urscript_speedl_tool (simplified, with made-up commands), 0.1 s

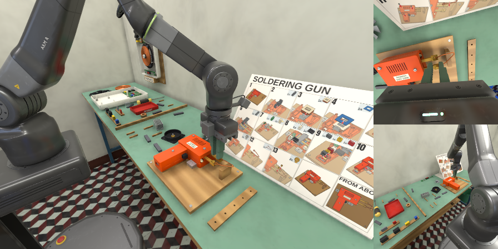R 75 323 419, 0 100 0, 49 0 -87, 14. Base. Camera 402, -3 47 88, 100 5 0

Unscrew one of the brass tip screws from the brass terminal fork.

speedl(in_tool([-0.012, 0.003, 0.000, -0.01, 0.00, 1.99]), a=5)
rq_move(223)
set_base([0.000, 0.000, 0.00])
